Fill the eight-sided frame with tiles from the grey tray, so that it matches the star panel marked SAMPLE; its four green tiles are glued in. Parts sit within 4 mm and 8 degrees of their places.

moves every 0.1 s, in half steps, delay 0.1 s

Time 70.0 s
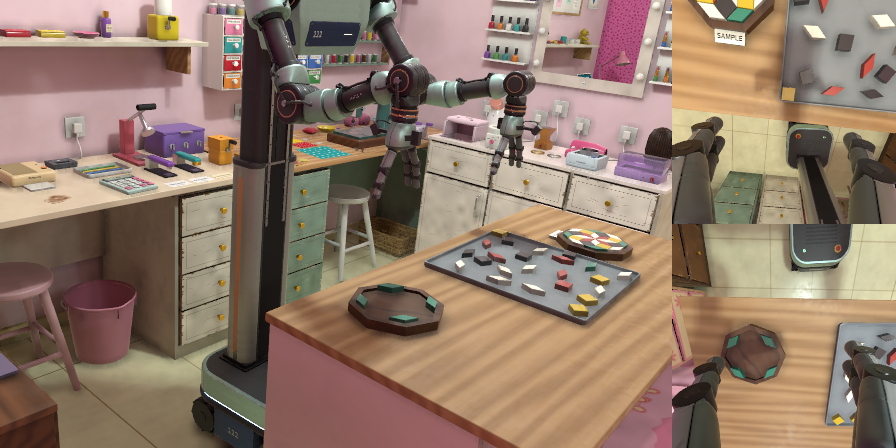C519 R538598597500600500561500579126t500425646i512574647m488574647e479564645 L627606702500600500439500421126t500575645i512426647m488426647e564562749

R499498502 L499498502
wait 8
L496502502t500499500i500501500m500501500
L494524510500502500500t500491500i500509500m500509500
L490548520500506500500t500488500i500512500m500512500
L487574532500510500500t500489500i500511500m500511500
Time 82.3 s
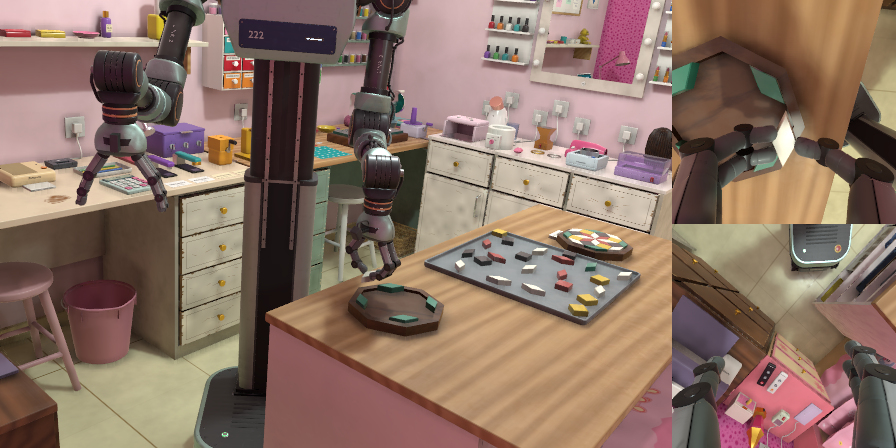C519 R405598537500600500600500505126t500425646i512574647m488574647e403564613 L527643573500600500423500564016t500519629i512485631m488485631e523578653

L503514502
L503528502
L503522502
L501506503
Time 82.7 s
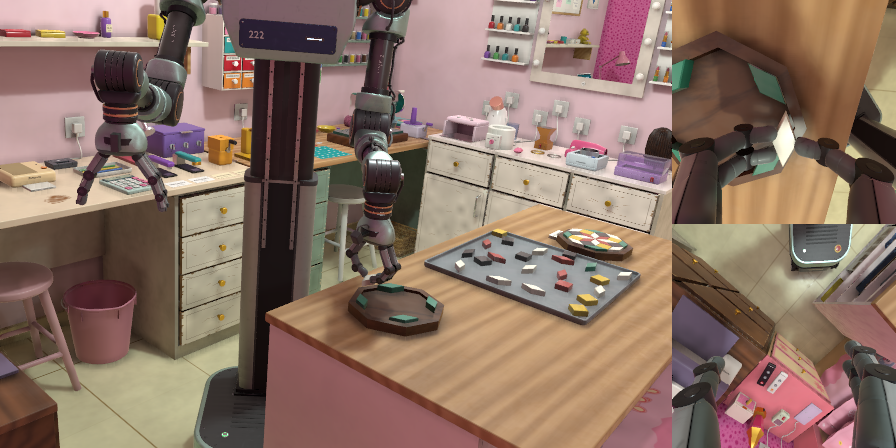C519 R405598537500600500600500505126t500425646i512574647m488574647e403564613 L527646573500600500423500564016t500519629i512485631m488485631e524578652

hold
hold
L499500502
L499506502
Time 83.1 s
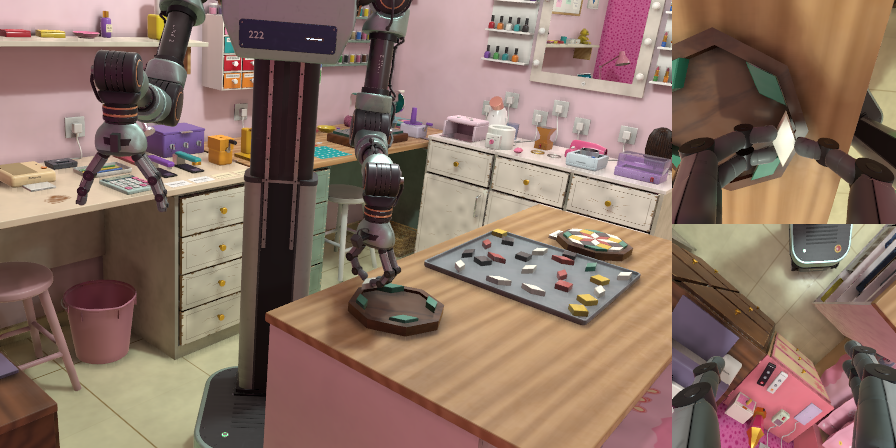C519 R405598537500600500600500505126t500425646i512574647m488574647e403564613 L527647573500600500423500564016t500519629i512485631m488485631e524578652

L499516502
L499522502
L499518502
L498508503
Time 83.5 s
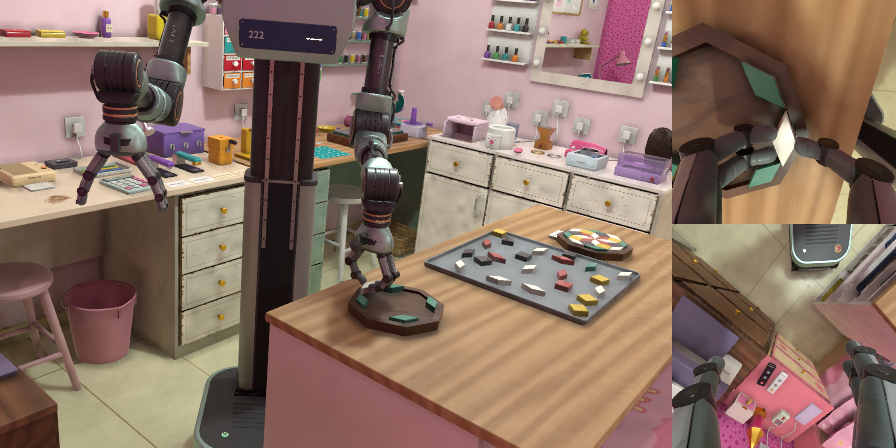C519 R405598537500600500600500505126t500425646i512574647m488574647e403564613 L527650573500600500423500564016t500519629i512485631m488485631e524578652

hold
hold
hold
L501500503t500496498i500504498m500504498
Lt500501500i500501500m500501500
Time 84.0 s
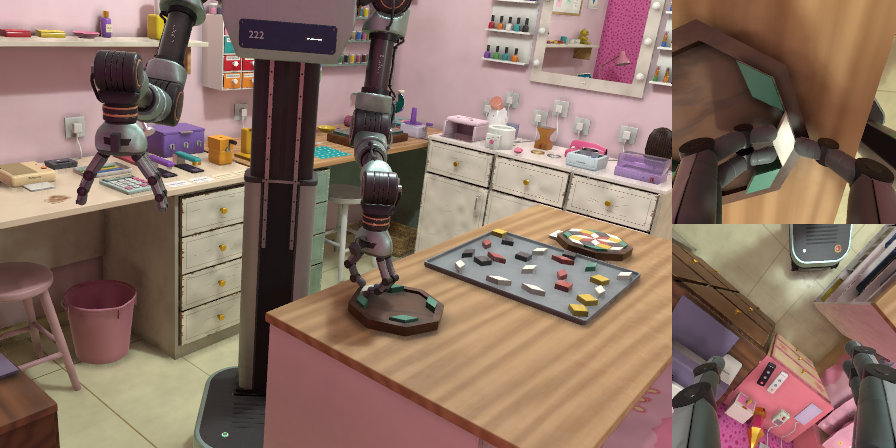C519 R405598537500600500600500505126t500425646i512574647m488574647e403564613 L527651573500600500423500564016t500519629i512485631m488485631e524578652

L501500503t500502500i500498500m500498500
L501494503t500503500i500497500m500497500
L502470504t500504500i500495500m500495500
L511448509t500505500i500493500m500493500
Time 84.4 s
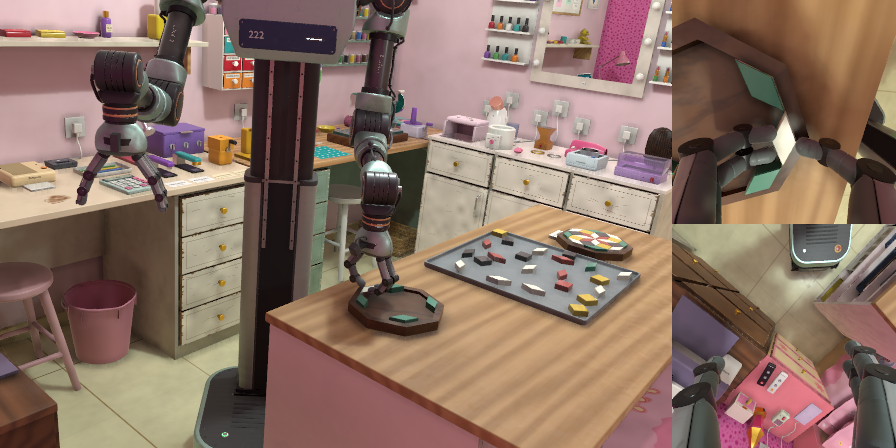C519 R405598537500600500600500505126t500425646i512574647m488574647e403564613 L527651574500600500423500564019t500520629i512484631m488484631e524578652

L539454532500504500500t500503500
L571472556500508500500
L592488569500508500500
L594496568500508500500
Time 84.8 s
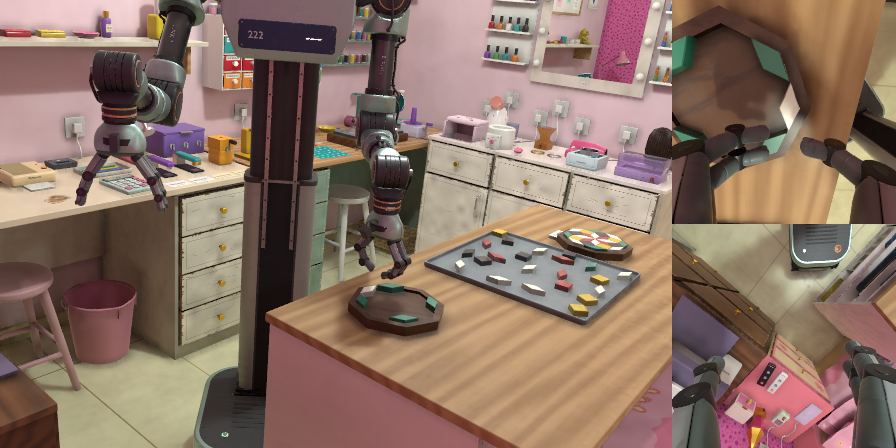C519 R405598537500600500600500505126t500425646i512574647m488574647e403564613 L534643580500600500425500566029t500525629i512478631m488478631e530578659

L594500568500508500500
L591500566500508500500
L591498566502506501500
L592498569502506501500
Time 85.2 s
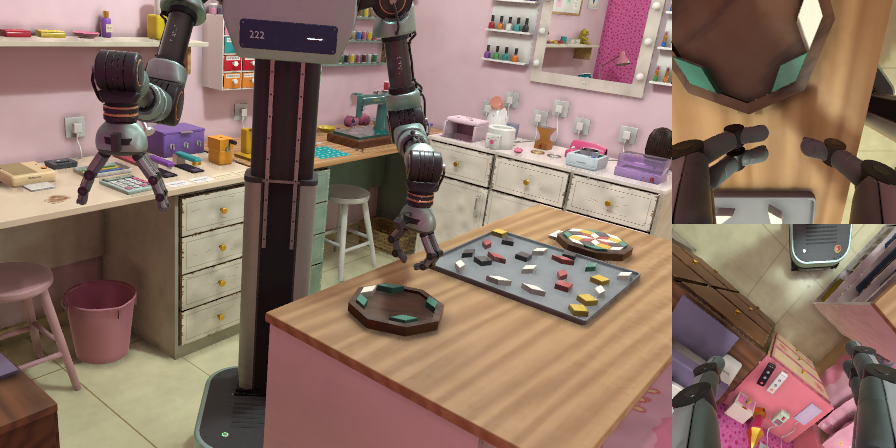C519 R405598537500600500600500505126t500425646i512574647m488574647e403564613 L554643594500600500429501570030t500525629i512477631m488477631e552575673

L592498569500508500500
L592500569500508500500
L591498566500508500500
L594498568500508500500
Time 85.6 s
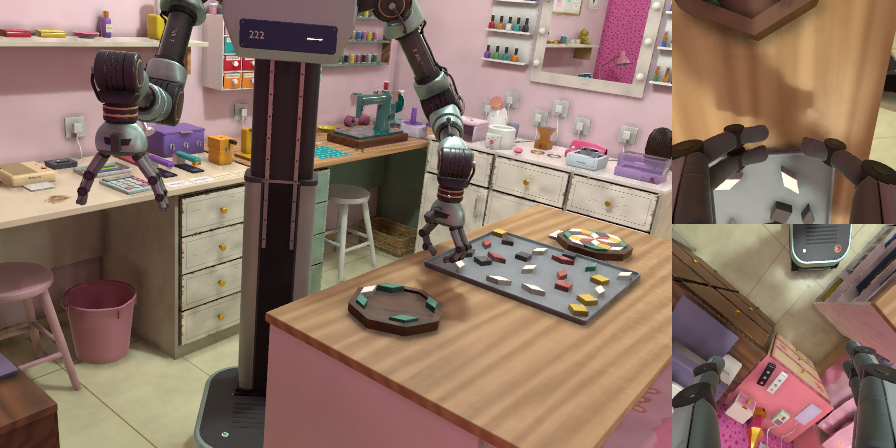C519 R405598537500600500600500505126t500425646i512574647m488574647e403564613 L573643608500600500433500574030t500525629i512477631m488477631e575561684

L592498569500508500500
L592498569500508500500
L590498568500508500500
L590498568500508500500
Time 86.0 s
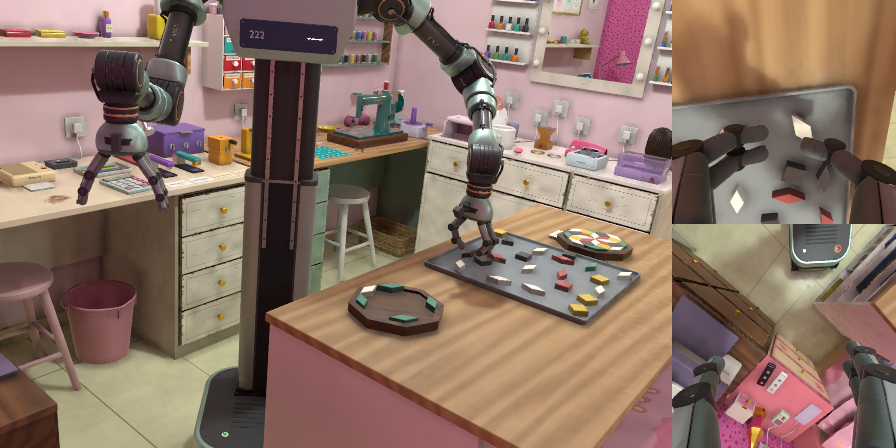C519 R405598537500600500600500505126t500425646i512574647m488574647e403564613 L593643623500600500437500578030t500525629i512477631m488477631e593540688

L590498568500508500500
L590498568500506500500
L590498568500506500500
L588496567498508499500
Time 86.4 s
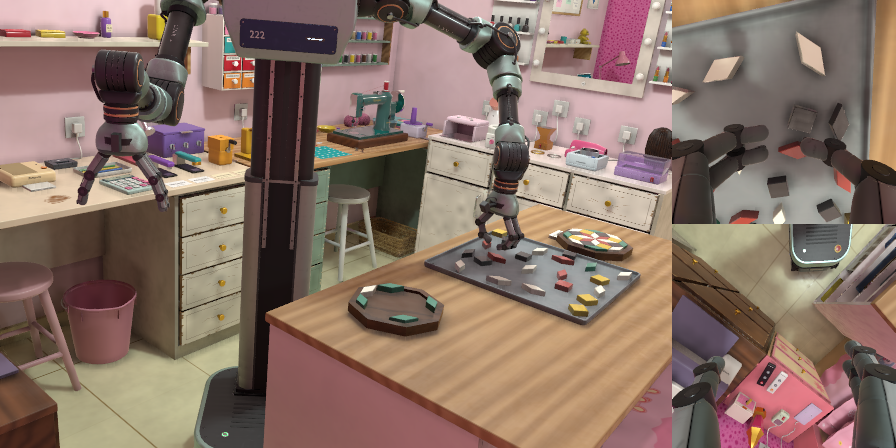C519 R405598537500600500600500505126t500425646i512574647m488574647e403564613 L612643637500600500442500581030t500525629i512477631m488477631e603521685

L590496568498508499500
L590496570500508500500
L590498570500508500500
L586498566500508500500
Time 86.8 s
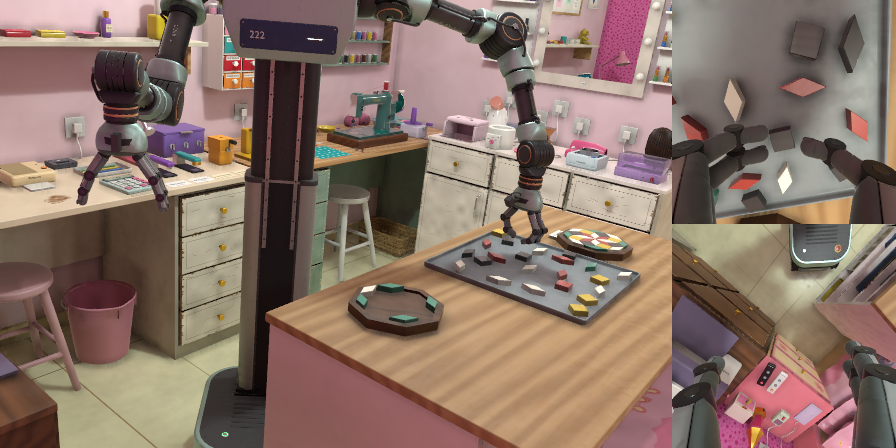C519 R405598537500600500600500505126t500425646i512574647m488574647e403564613 L632643651500600500446500584030t500525629i512477631m488477631e605517683

L576498559500508500500
L564496549
L537498532501504498500
hold
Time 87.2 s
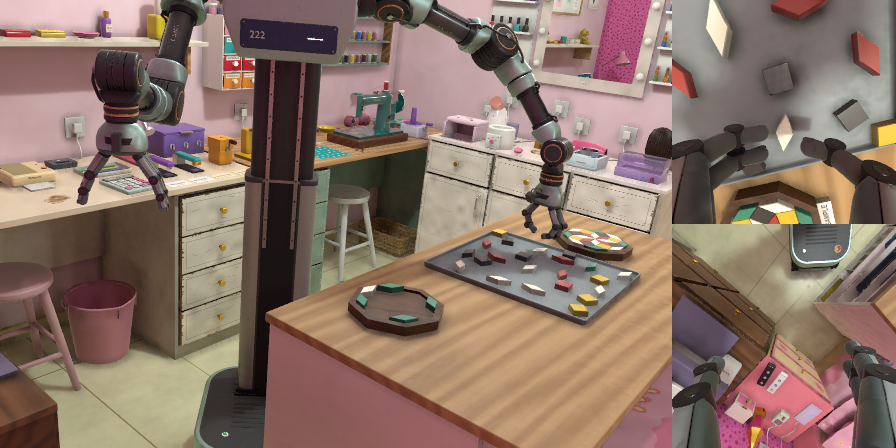C519 R405598537500600500600500505126t500425646i512574647m488574647e403564613 L649643663499600500450500587030t500525629i512477631m488477631e601525687

hold
hold
L499496502
hold
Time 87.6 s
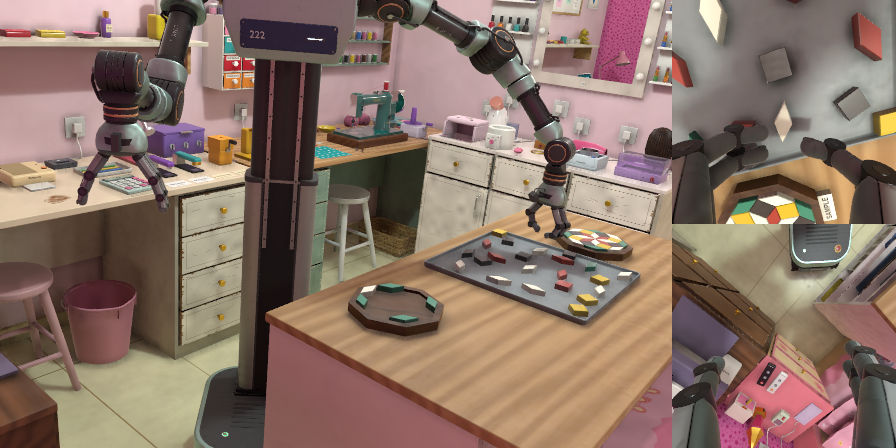C519 R405598537500600500600500505126t500425646i512574647m488574647e403564613 L650643665500600500451500587030t500525629i512477631m488477631e601526687

L499512502
L500538500
L497554501
L497550501
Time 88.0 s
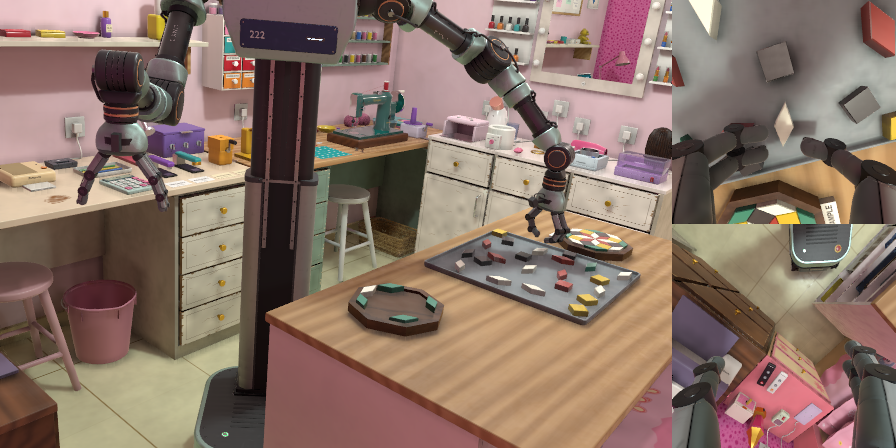C519 R405598537500600500600500505126t500425646i512574647m488574647e403564613 L651648665500600500451500587030t500525629i512477631m488477631e598532686

L497534501
L497514501
hold
L498496503
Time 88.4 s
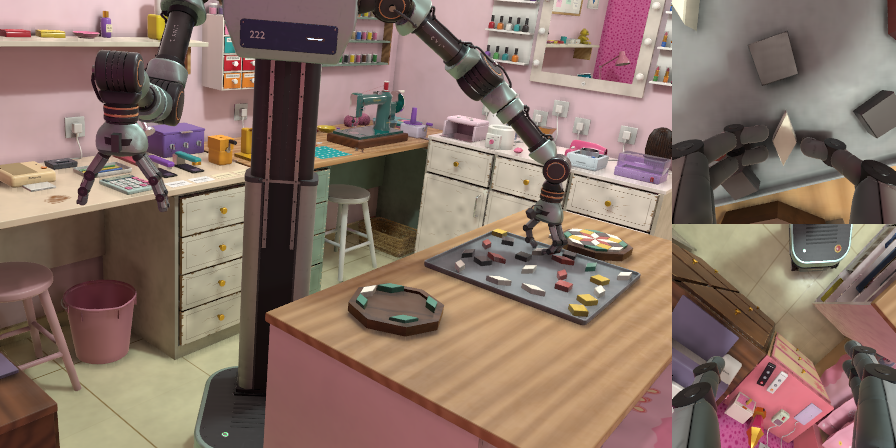C519 R405598537500600500600500505126t500425646i512574647m488574647e403564613 L651655664500600500451500587030t500525629i512477631m488477631e594543681

hold
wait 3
L497498501
hold
L497496501
